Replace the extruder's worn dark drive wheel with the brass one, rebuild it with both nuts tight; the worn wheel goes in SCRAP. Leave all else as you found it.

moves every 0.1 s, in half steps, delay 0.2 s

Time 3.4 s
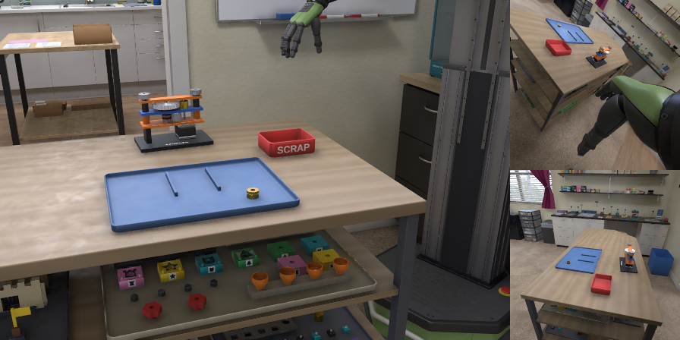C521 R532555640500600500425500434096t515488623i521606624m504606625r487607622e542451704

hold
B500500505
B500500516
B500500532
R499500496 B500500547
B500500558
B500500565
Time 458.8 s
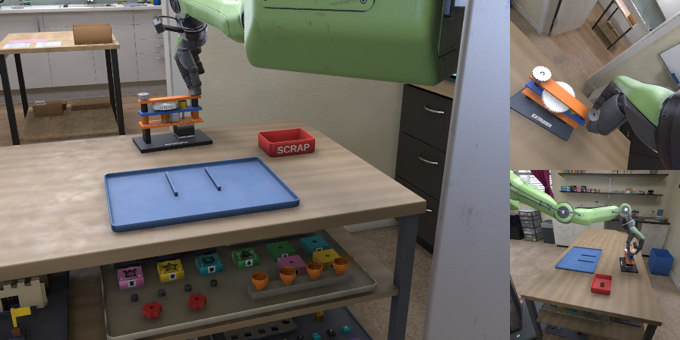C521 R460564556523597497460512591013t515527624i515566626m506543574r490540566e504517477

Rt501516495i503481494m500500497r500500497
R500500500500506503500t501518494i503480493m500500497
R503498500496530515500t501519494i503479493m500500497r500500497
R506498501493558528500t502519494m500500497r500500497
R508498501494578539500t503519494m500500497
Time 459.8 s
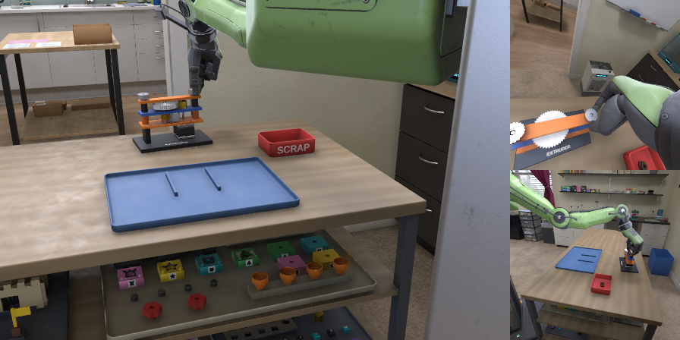C521 R462564556474597498535511593008t510530623i515561625m506544567r490541558e512525475

R490500503496476485500t500496500i500504500
R486498505490450470500t500495500i499504500
R488498504491438464500t501495500i500504500
R493498500496440468500t503495500i500506500m500500502r500500503
R497498500498462481500t504497501m500499503r500500504
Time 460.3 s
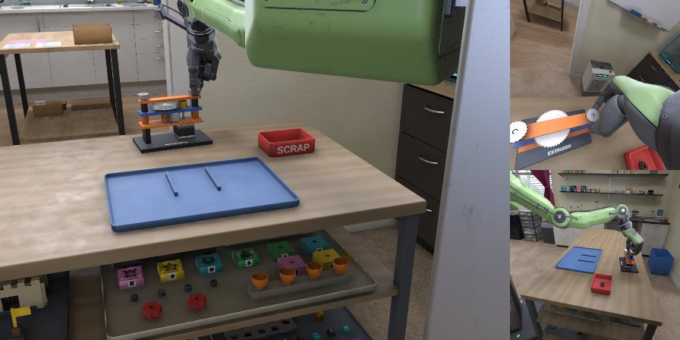C521 R460564556490599489512512599015t510525623i515566625m506544568r490540560e507520477

Rt504499501m500500505r500500504
Rr500500503
Rm500501503
Rt501500500
hold
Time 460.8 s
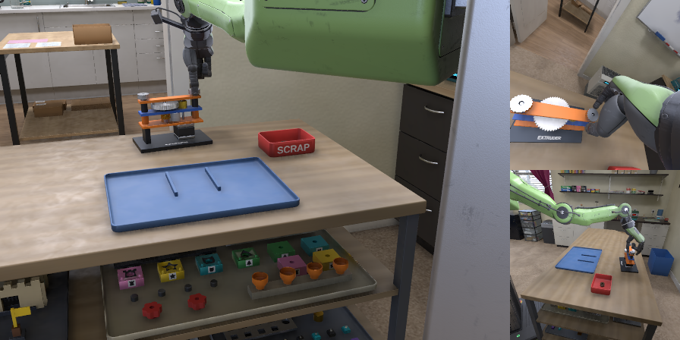C521 R461564556500599488497512599021t515522624i515572625m506544574r490540566e505518477

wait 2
R500486500t500494500i499506500
R499470498
R500454497499502498500i500505500
R504444492496502498500t500496500i500503500
R512448473487506492500t500489500i500510500
R521456454476508488500t500487500i500513500
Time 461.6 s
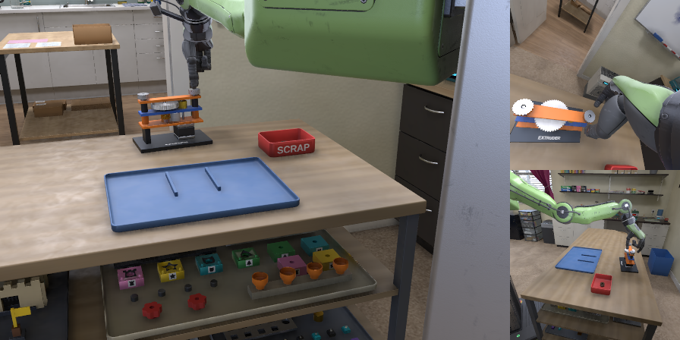C521 R461558556501599488497512599029t515517624i515577625m506544574r490540566e506516478

R525460446474510485500
R524462449475508486500
R518470461480506490500
R512480473487504492500
R506490485
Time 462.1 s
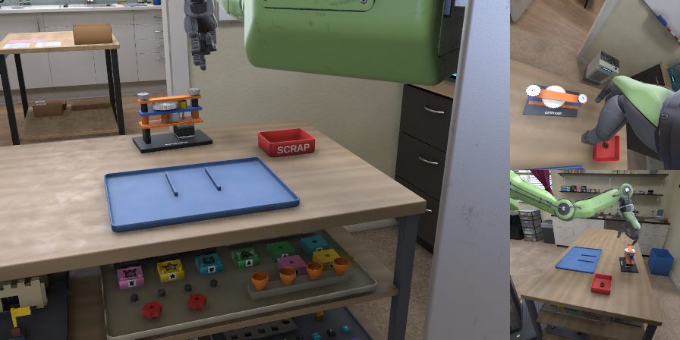C521 R466545543509594468507532595049t515503624i515591625m506544574r490540566e504512480

hold
hold
hold
hold
hold
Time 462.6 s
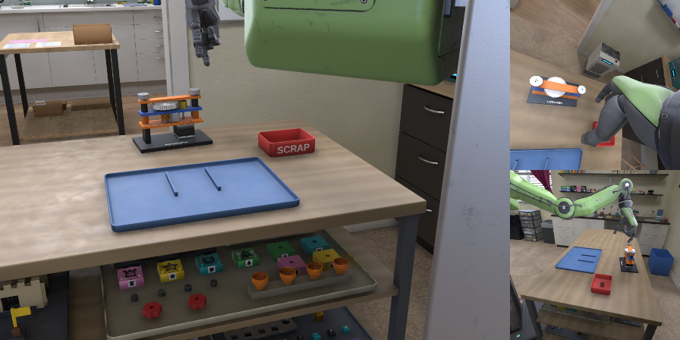C521 R467543540511593464509535593049t515503624i515591625m506544574r490540566e504512480

hold
hold
hold
hold
hold
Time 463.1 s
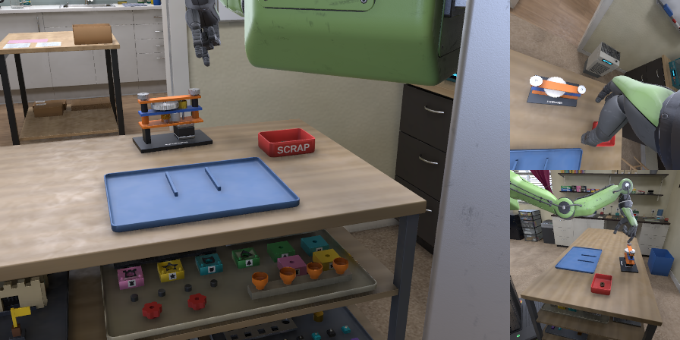C521 R468543540511593464509535593049t515503624i515591625m506544574r490540566e504512480

done
